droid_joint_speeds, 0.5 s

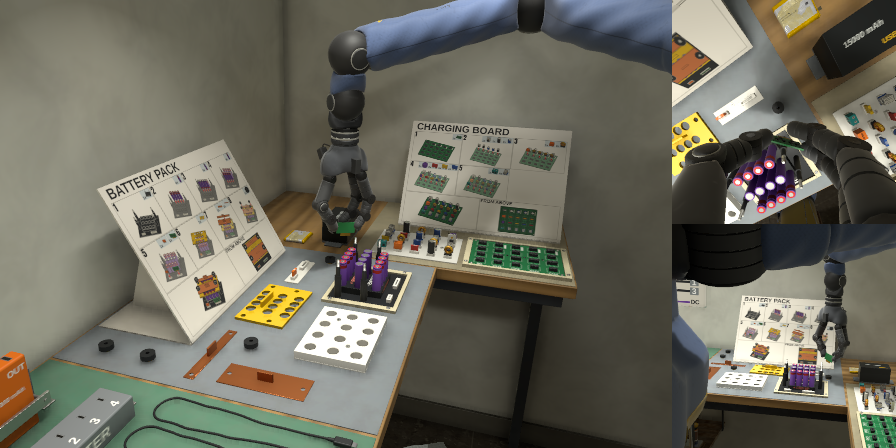R joints 110 54 -120 99 -74 8 -100, 766 -444 909, 1 0 -100, -59 -80 -1, 26, tips 0 -25 175, 15 13 173, -15 33 179. Torso joints 664. Base. Camera 459 615 1320, 27 -90 -35, -96 -30 1

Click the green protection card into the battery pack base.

[-0.01, 0.21, 0.05, 0.29, -0.05, -0.12, 1.14, 0.93, 0.000, 0.000, 0.000, 0.000, 0.000, 0.000, 0.000, 0.000, 0.000, 0.000, 0.000, 0.000, 0.000]
